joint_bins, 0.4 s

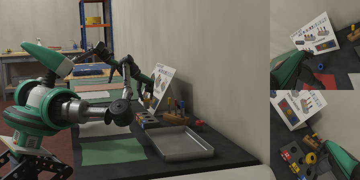R joints 104 60 -47 114 64 -109 42, 554 -284 155, -3 -16 -99, 99 -12 -1, 22, tips 17 21 124, 16 70 126, 6 45 63, -10 43 56, -22 42 51. L joints 138 24 -79 92 80 -97 67, 572 14 215, 0 -1 -100, -100 0 0, 96, tips 15 12 123, 21 -106 124, 4 -106 125, -13 -107 122, -28 -104 102. Torso joints 74. Base. Camera -473 -1639 526, 57 80 -19, 81 -58 -5

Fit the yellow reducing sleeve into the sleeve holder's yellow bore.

129 126 127 128 127 127 129 20 128 128 128 128 128 128 128 128 128 128 128 128 128 128 128 128 130 128 129 128 128 128 255 128 128 128 128 128 128 128 128 128 128 128 128 128 128 128 128 128 126 128
